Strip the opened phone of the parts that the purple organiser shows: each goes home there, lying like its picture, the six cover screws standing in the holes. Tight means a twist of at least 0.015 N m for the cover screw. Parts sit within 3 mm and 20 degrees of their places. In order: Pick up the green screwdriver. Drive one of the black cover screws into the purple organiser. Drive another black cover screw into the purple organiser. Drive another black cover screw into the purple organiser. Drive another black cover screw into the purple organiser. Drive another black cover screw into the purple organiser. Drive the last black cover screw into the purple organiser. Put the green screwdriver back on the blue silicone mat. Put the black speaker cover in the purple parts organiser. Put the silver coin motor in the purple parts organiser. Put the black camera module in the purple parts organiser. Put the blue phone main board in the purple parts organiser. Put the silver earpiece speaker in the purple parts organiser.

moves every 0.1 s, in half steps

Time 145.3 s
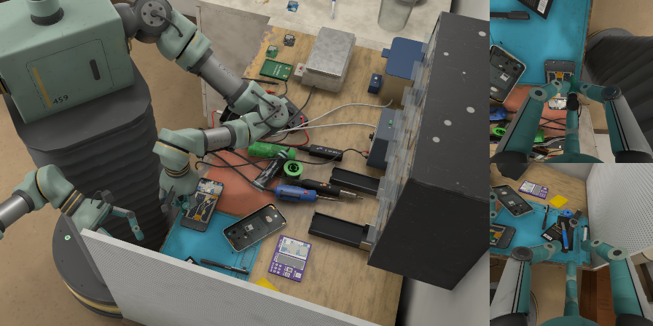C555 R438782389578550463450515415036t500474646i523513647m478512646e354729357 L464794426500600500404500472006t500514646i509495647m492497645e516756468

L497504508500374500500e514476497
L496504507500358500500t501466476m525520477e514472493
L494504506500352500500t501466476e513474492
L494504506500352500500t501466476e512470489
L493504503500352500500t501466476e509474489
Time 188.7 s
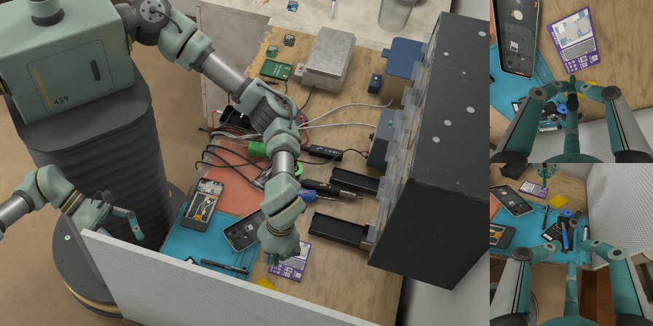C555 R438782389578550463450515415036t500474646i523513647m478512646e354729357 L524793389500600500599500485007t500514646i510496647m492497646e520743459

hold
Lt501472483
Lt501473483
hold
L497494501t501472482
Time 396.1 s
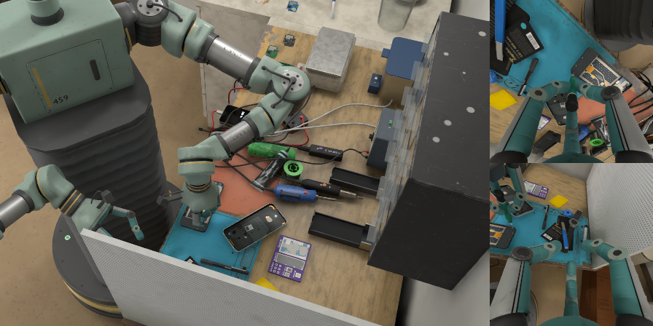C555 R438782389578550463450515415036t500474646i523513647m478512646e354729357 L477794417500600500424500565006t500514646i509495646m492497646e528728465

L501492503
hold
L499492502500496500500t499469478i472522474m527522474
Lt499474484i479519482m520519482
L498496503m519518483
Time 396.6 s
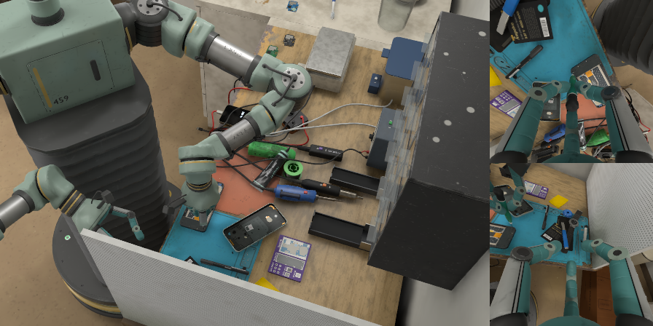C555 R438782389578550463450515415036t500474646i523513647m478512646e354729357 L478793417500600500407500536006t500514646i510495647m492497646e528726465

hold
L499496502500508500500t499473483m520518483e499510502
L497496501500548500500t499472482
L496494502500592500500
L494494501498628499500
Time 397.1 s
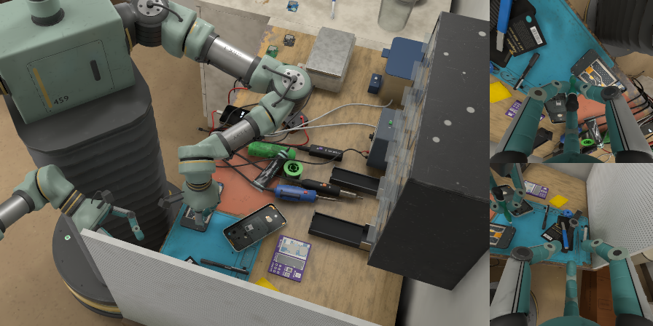C555 R438782389578550463450515415036t500474646i523513647m478512646e354729357 L477793417500600500423500563006t500514646i510495647m492496646e528727465

L494494501498642499500t499470480i476520479m523520479e493522500
L494496501500646500500t499468478i472522475m527521475
L493498503500646500500t499466476i469523471m530523471
L495498504500646500500t499467477e494530506
L495498504500646500500m529523471
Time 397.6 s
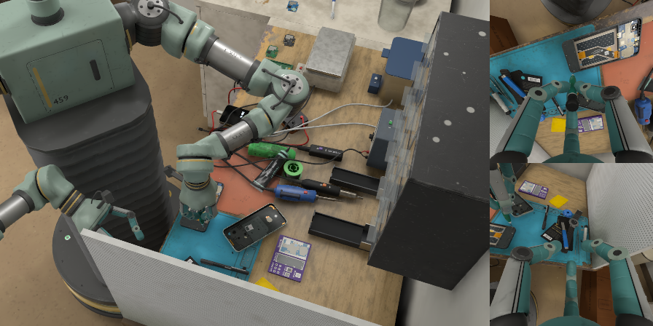C555 R438782389578550463450515415036t500474646i523513647m478512646e354729357 L477793417500600500518500598006t500514646i509495647m492497646e527732466

L495498504500646500500
L497498505500646500500e492528505
L497498505500646500500
L498498506500646500500
L498496506498646499500e490530508
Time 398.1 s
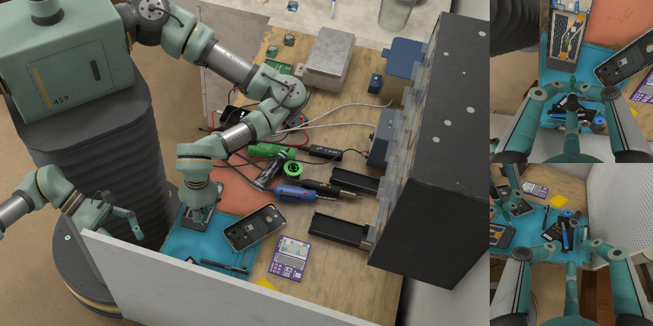C555 R438782389578550463450515415036t500474646i523513647m478512646e354729357 L476793418500600500591500542006t500514646i509495647m492497646e526737467

L500496507498646499500
L501498506498646499500
L501498506500646500500e488534507
L502498504500646500500
L503498502500646500500
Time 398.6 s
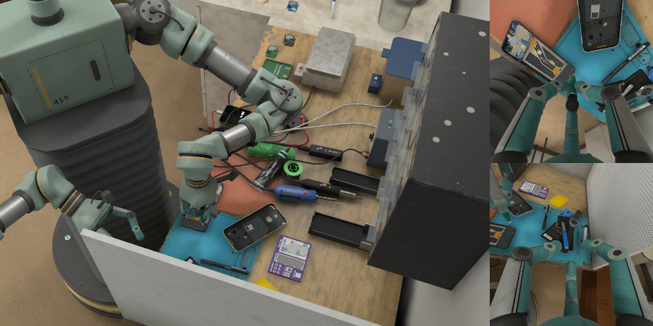C555 R438782389578550463450515415036t500474646i523513647m478512646e354729357 L477793419500600500580500441006t500514646i509495647m492497646e524744469

L503498502498646499500e484534506
L503498502498646499500
L503496499498646499500e481538504
L503496499501646498500
L501498498501646498500e477540499
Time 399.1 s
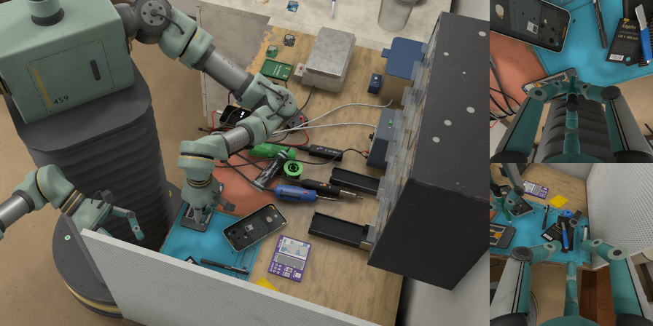C555 R438782389578550463450515415036t500474646i523513647m478512646e354729357 L478793418500600500476500403006t500514646i509495647m492497646e521751471

L501498498500646500500
L499498497500644500500
L499498497500636500500e473536497
L498500499500598500500
L500502500
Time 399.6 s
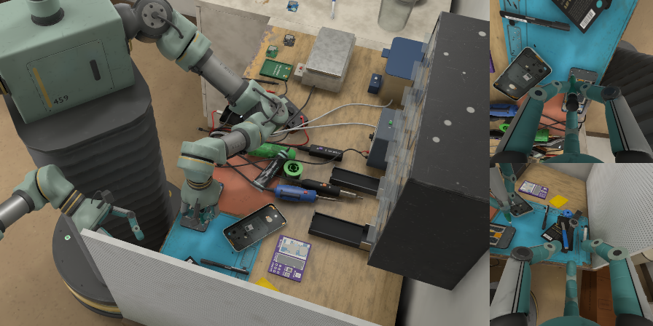C555 R438782389578550463450515415036t500474646i523513647m478512646e354729357 L478793418500600500408500461006t500514646i509495647m492497646e516758471

L500502500498516499500e497504501
Lt499471481i475521478m524520478
L499498502t499474484i480519483m519518483
L499496502500500500500t499474484
hold
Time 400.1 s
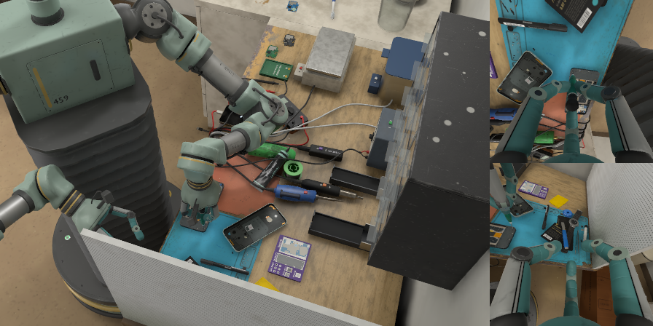C555 R438782389578550463450515415036t500474646i523513647m478512646e354729357 L478793417500600500407500464007t500514646i510495647m492497646e516759471

Lt499472482
hold
L499498502
L498500503
L498502503
L498506503e500500500
L499508502500492500500e502498501
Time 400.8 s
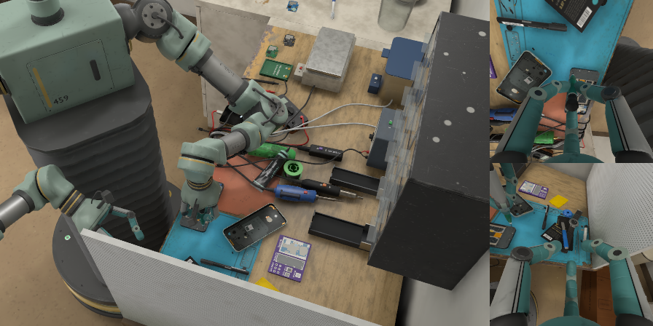C555 R438782389578550463450515415036t500474646i523513647m478512646e354729357 L478794418500600500407500464007t500514646i510495647m492497646e516759471

L499506502500452500500
L499502504500408500500t499472482i477519481m521519481
L498502506500372500500t499469479i474521477m525521477e519472500
L497502508500358500500t499467477i471522473m528522473
L496502507500352500500t499467476i469523470m529523471
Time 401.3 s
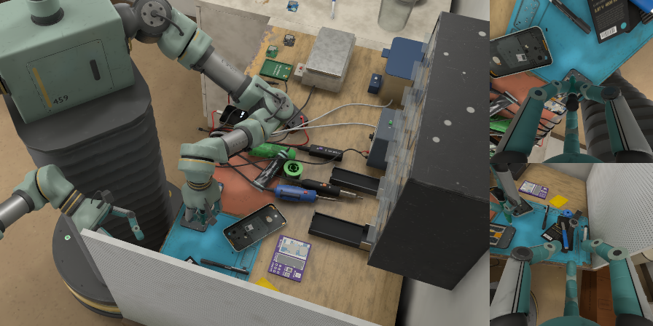C555 R438782389578550463450515415036t500474646i523513647m478512646e354729357 L478794418500600500436500423006t500514646i510495647m492497646e520753471

L495502504500352500500t499467476e515472495
L495502504500352500500t499467476
L493502503500352500500
L495502504500352500500e512474493
L494502501500352500500
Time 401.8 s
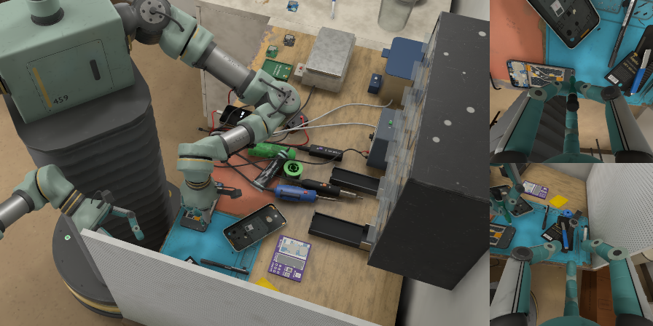C555 R438782389578550463450515415036t500474646i523513647m478512646e354729357 L477795418500600500546500411006t500514646i510495647m492497646e523746470

L494502501500352500500
L496502499500352500500e507478490
L496502499500352500500
L497502498500352500500
L497502498500354500500e505480492
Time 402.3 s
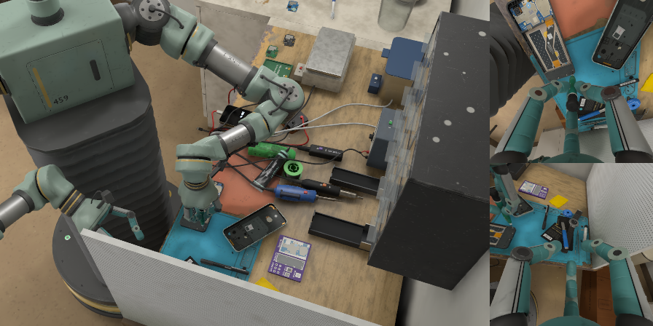C555 R438782389578550463450515415036t500474646i523513647m478512646e354729357 L476795418500600500600500498006t500514646i510495647m492497646e525740468

L499502497500354500500
L499502497499352502500
L501502498500352500500
L501502498500352500500e504482493
L503502499500352500500
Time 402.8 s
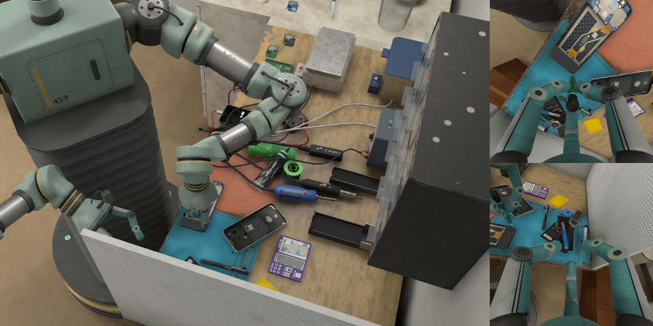C555 R438782389578550463450515415036t500474646i523513647m478512646e354729357 L476795417500600500550500587006t500514646i510495647m492497646e526735466

L503502499500352500500
L503502502500352500500
L503502502500352500500e504484498
L503502502500352500500
L505502503500352500500
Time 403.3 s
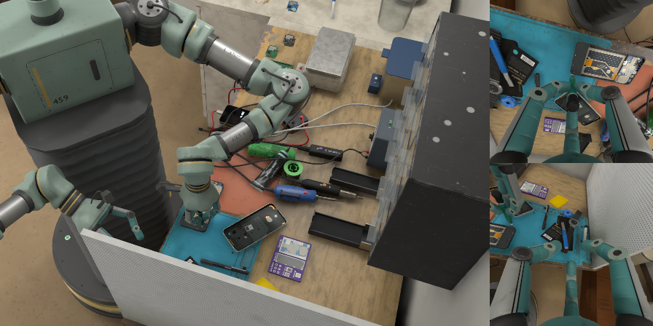C555 R438782389578550463450515415036t500474646i523513647m478512646e354729357 L477795417500600500448500586006t500514646i510495646m492497646e527730465

L504500505500360500500
L502496504500400500500
L499490504
L501490503500482500500
Lt499471481i475520478m523521478
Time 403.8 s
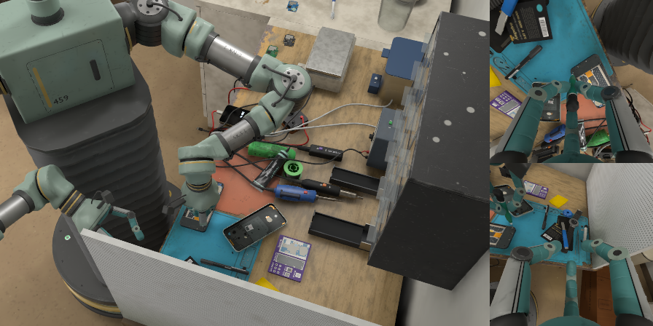C555 R438782389578550463450515415036t500474646i523513647m478512646e354729357 L478794417500600500407500537006t500514646i510495647m492497646e528726465

Lt499474484i479518483m519519483
Lt499474484
Lt499474484
L497496501500508500500t499472482
L496494502500548500500e497514501
L494492501500594500500
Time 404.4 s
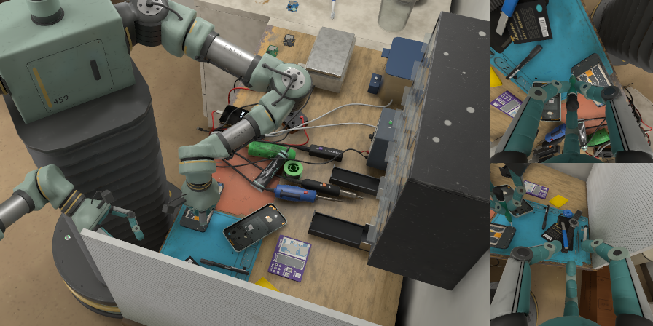C555 R438782389578550463450515415036t500474646i523513647m478512646e354729357 L478793417500600500407500538007t500514646i510495647m492497646e528726465

L494494501500630500500
L494496501500642500500t499470480i475520479m523520479
L494498501500646500500t499468478i472521475m526522475e493528503
L493498503500646500500t499466476i469523471m529523471
L493498503500646500500t499467476
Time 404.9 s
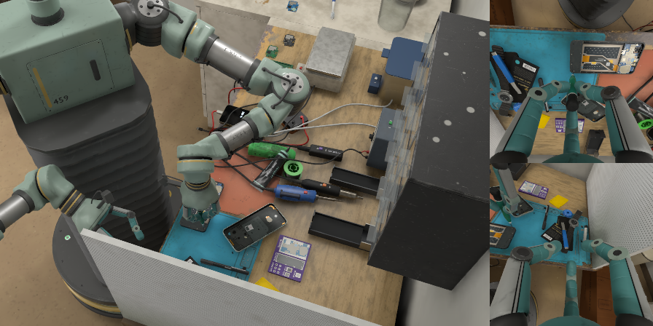C555 R438782389578550463450515415036t500474646i523513647m478512646e354729357 L477793417500600500486500599006t500514646i510495647m492497646e527731466

L495498504500646500500t499467476e493526503
L497498505500646500500t499467476
L497496505500646500500e493532507
L497496505500646500500
L498498506500646500500
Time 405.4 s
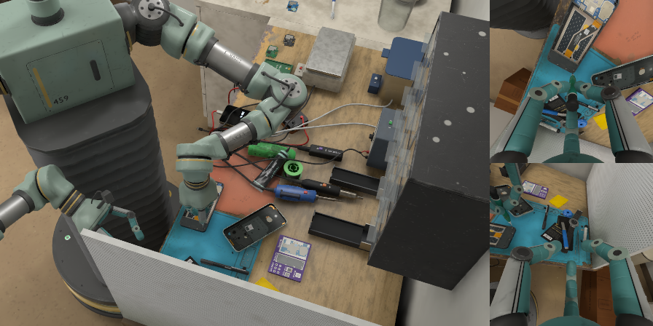C555 R438782389578550463450515415036t500474646i523513647m478512646e354729357 L476793418500600500580500560006t500514646i509495647m492497646e526737467

L498498506500646500500
L500498507498646499500e491532511
L501496506498646499500
L501498506500646500500
L502498504500646500500e487532506
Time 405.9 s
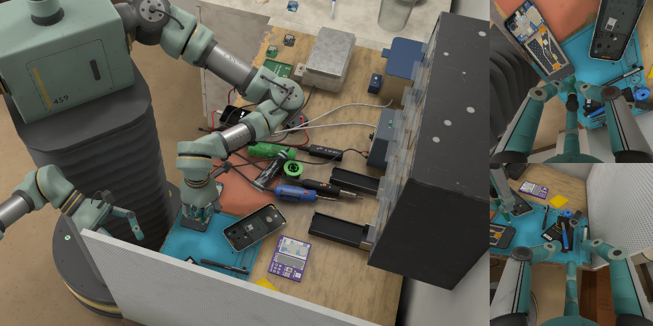C555 R438782389578550463450515415036t500474646i523513647m478512646e354729357 L477793419500600500591500459006t500514646i509495647m492497646e524742469

L503498502500646500500
L502498501500646500500e482540505
L502498501500646500500
L503498499498644499500
L503498499498644499500e481536504
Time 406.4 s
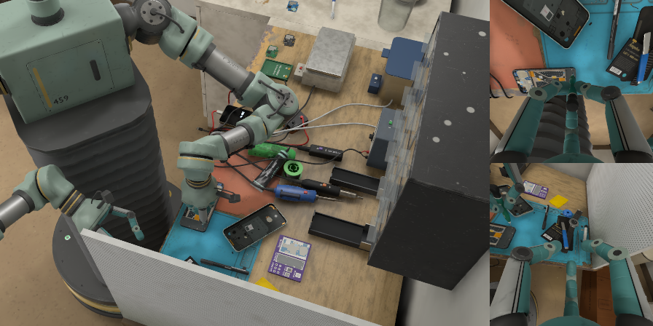C555 R438782389578550463450515415036t500474646i523513647m478512646e354729357 L477793419500600500518501402006t500514646i509495647m492497646e522749470

L503496499498646499500
L501496498500646500500e474540500
L501496498500646500500
L499498497500638500500
L498502499500598500500
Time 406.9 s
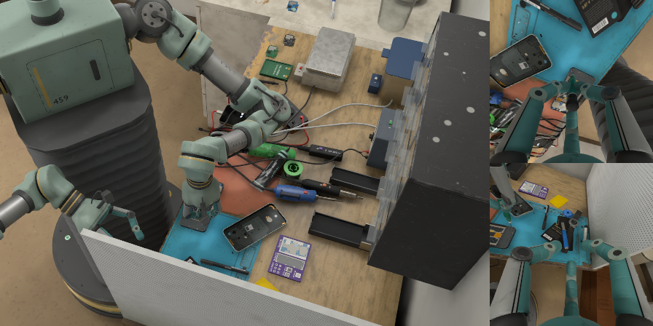C555 R438782389578550463450515415036t500474646i523513647m478512646e354729357 L478793418500600500417500444006t500514646i509495647m492497646e517757471

L500502500500552500500
L499502502
Lt499471481i475520478m523520478
Lt499474484i480518483m519519483
Lt499474484
hold
Lt499472482
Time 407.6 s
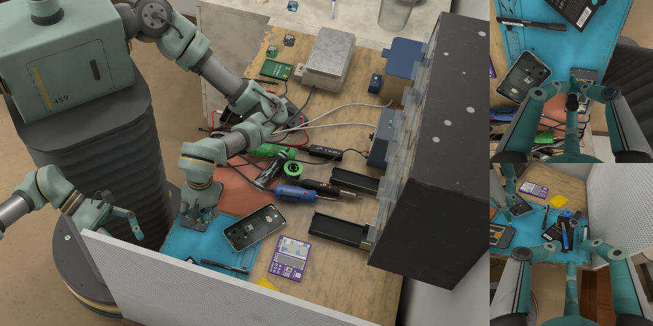C555 R438782389578550463450515415036t500474646i523513647m478512646e354729357 L478794418500600500407500464007t500514646i510495647m492497646e516759471

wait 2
L500498500
L500500500e502496497
L500504500e503496499
L499506502498492499500e504494501
L499504502498454499500e507488500
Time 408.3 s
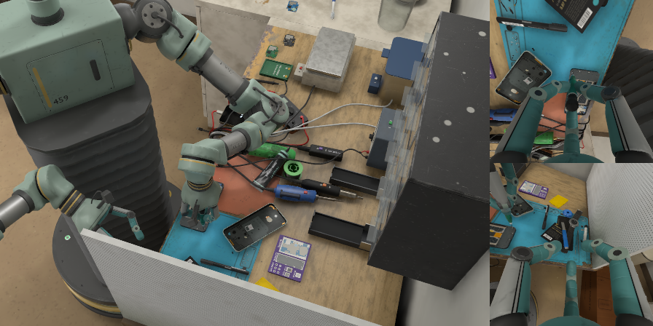C555 R438782389578550463450515415036t500474646i523513647m478512646e354729357 L478794417500600500407500462006t500514646i510495647m492497646e517758471

L498504503500408500500t499471481i476520479m523520479
L498504506500370500500t499468478i472521475m526522475e517472499
L498504506500356500500t499466476i469523471m529523471
L496504507500352500500t499467476e517472496
L496504507502352501500t499467476i470523471e515474495
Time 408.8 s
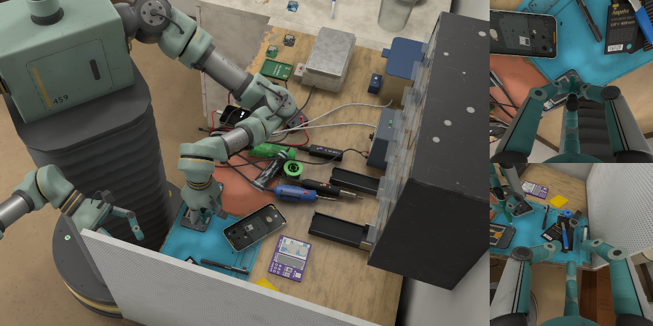C555 R438782389578550463450515415036t500474646i523513647m478512646e354729357 L478794418500600499474499403006t500514646i510495647m492497646e521751471

L495504504502352501500t499467476e513474494
L495504504502352501500
L494504501500352500500e510474492
L493504503500352500500
L494504501500352500500
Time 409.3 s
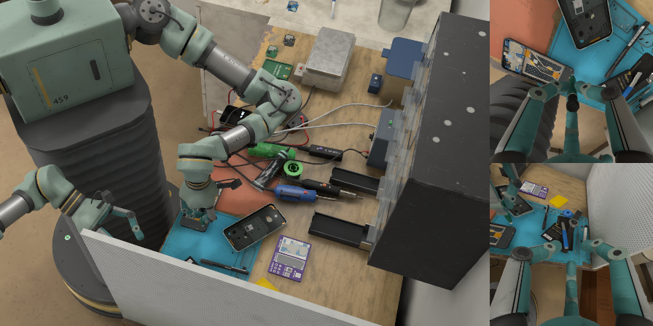C555 R438782389578550463450515415036t500474646i523513647m478512646e354729357 L477794418500600500572500431006t500514646i510495647m492497646e524745469

L496504502500352500500e507478493
L497504501500352500500
L497504498500354500500
L497504498502354501500e503480488
L498504499501352503500
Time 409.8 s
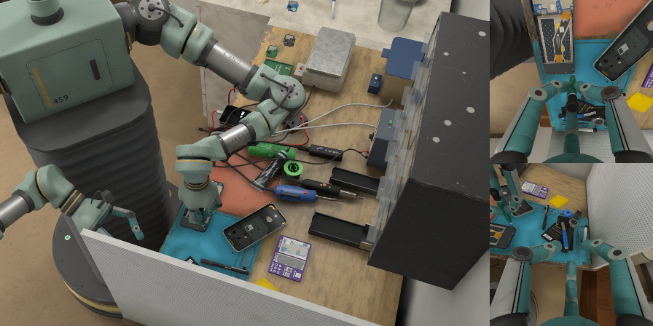C555 R438782389578550463450515415036t500474646i523513647m478512646e354729357 L476794417501600500596500529006t500514646i510495647m492497646e525739467

L498504499499352502500
L501504498500352500500e503482492
L501504498500352500500
L501504498500352500500
L503504499500352500500e503484495
